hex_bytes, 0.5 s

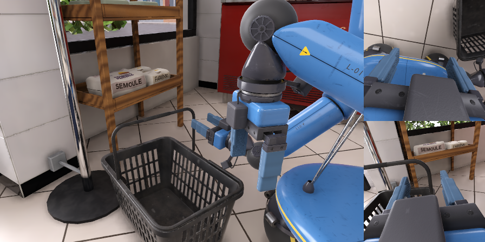R 67 319 739, -64 -13 76, 77 -4 64, 60. L 119 240 366, 0 100 0, -22 0 98, 94. Camera 691, 0 40 92, 100 1 0

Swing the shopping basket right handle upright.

85F697677B4D5A36225B7800800800800800800000
